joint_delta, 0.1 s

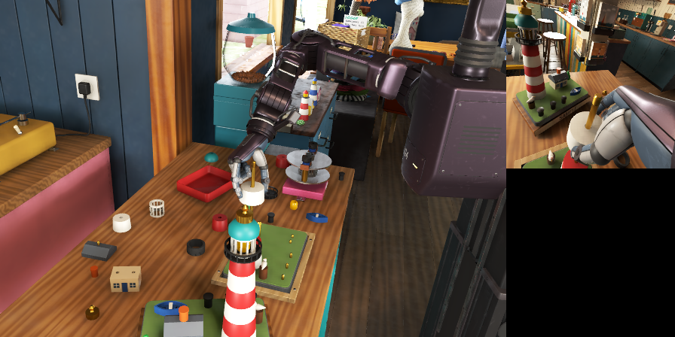R joints 100 43 -110 121 70 -33 69, 436 14 204, -23 40 -88, 87 50 0, 29, tips 12 11 105, 12 67 105, 6 38 53, -9 36 47, -19 36 42. Torso joints 737. Base. Camera 440 832 652, 0 -90 -44, -100 -2 5

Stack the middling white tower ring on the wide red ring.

R418495497481397519530485t501516498i502484498m500500500r500500500l500500500 B500500500
